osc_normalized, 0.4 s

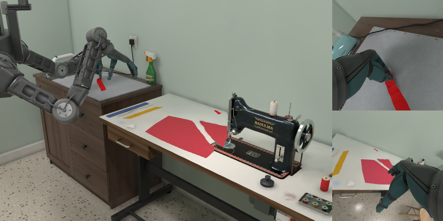R 559 -220 328, 0 0 -100, 100 0 0, 96, tips 15 -12 123, 21 106 124, 4 106 125, -13 107 122. L 547 655 75, -1 -29 -96, 0 -96 29, 0, tips 14 -39 126, 17 -52 126, 6 -44 64, -10 -43 57. Base. Camera 300 -1802 801, 27 89 -38, 96 -29 0

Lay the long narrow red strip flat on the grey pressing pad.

[0.000, 0.000, 0.000, 0.000, 0.000, 0.000, -1.00, 0.000, 0.000, 0.000, 0.000, 0.000, 0.000, 0.000, 0.000, 0.000, 0.000, 0.000, 0.000, 0.001, 0.041, 0.001, 0.328, -0.009, 0.000, 0.62, 0.001, 0.099, 0.003, -0.010, -0.109, 0.003, 0.000, -0.001, 0.030, 0.000, 0.016, 0.036, 0.000, 0.000, 0.000]
